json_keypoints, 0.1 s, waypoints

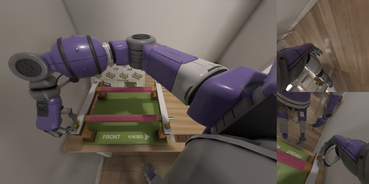R 409 57 976, 13 -12 -98, -70 70 -18, 18, tips 15 30 124, 24 63 125, 6 63 125, -10 40 66. L -195 247 483, -65 -65 -40, 31 -70 64, 96, tips 15 12 123, 21 -106 124, 4 -106 125, -13 -107 122. Base. Head -40 50. Camera 140 -50 1325, 49 -42 -76, -64 -76 0
{"right": {"points": [393.5, 71.9, 1094.1, 422.1, 43.8, 979.5, 395.9, 70.0, 972.7], "thumb": [14.8, 30.5, 124.3], "index": [23.6, 63.1, 125.4], "middle": [6.1, 63.1, 125.1], "ring": [-9.8, 40.2, 65.8]}, "left": {"points": [-117.6, 325.0, 530.7, -177.0, 206.2, 520.5, -213.3, 287.3, 445.9], "thumb": [15.1, 12.1, 123.1], "index": [21.1, -105.7, 124.2], "middle": [4.0, -106.2, 125.3], "ring": [-12.5, -106.9, 121.5]}, "base": [0.0, 0.0, 0.000], "head": [-0.700, 0.868]}

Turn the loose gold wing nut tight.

{"right": {"points": [389.0, 60.2, 1093.0, 428.8, 50.1, 978.7, 393.0, 59.4, 971.6], "thumb": [14.9, 30.2, 124.4], "index": [23.6, 63.2, 125.4], "middle": [6.1, 62.5, 124.9], "ring": [-9.8, 40.2, 65.9]}, "left": {"points": [-118.6, 324.3, 531.6, -178.1, 205.5, 521.3, -214.3, 286.7, 446.8]}, "head": [-0.684, 0.867]}
